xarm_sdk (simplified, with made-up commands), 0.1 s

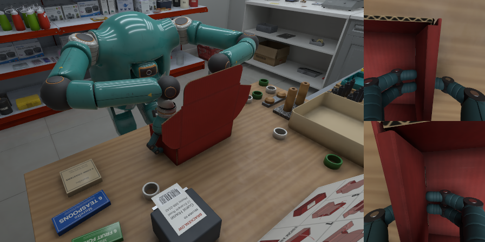R 512 -149 802, 2 -14 -99, -2 99 -14, 5, tips 0 -13 127, 12 10 128, -12 10 128. L 505 88 821, 1 0 -100, -2 100 0, 16, tips 0 14 128, 12 -19 130, -12 -19 130. Base. Camera 1023 -424 1335, -67 47 -58, 58 82 -2
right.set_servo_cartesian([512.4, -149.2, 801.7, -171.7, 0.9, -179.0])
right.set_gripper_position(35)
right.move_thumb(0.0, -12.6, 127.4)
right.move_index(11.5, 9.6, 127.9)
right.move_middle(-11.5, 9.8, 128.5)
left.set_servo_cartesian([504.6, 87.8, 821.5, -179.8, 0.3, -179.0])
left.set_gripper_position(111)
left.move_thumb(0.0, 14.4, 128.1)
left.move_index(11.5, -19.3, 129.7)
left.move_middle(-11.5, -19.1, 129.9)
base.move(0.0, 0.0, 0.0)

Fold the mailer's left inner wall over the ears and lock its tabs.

right.set_servo_cartesian([511.8, -150.4, 789.0, -170.7, 0.4, -179.0])
right.set_gripper_position(0)
right.move_thumb(0.0, -3.4, 123.9)
right.move_index(11.5, 5.0, 127.4)
right.move_middle(-11.5, 4.3, 126.1)
left.set_servo_cartesian([505.5, 87.6, 823.5, -179.9, 0.3, -179.1])
left.set_gripper_position(3)
left.move_thumb(0.0, 3.7, 121.3)
left.move_index(11.5, -10.0, 125.0)
left.move_middle(-11.5, -9.8, 125.3)
base.move(0.0, 0.1, 0.0)
